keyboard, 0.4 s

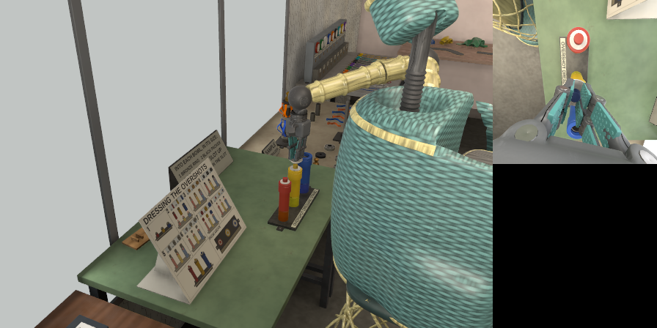R 195 808 1584, 0 100 0, -75 0 66, 14. Base. Camera 1064, 0 47 88, 100 0 0

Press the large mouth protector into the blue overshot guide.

> d33 f6 w84 x6
